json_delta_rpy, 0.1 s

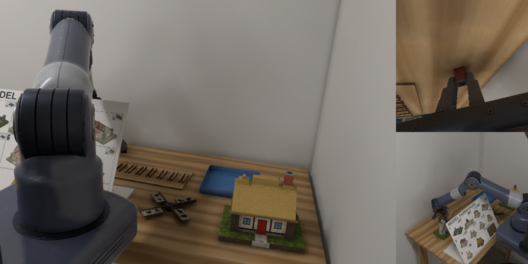R 638 215 847, 31 -48 -82, 84 55 0, 19. Base. Camera -396 -392 1305, 90 29 -32, 32 -94 6

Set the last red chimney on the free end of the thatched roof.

{"arm": {"position": {"x": -0.1, "y": 0.0, "z": 4.4}, "grip": 0.09}}
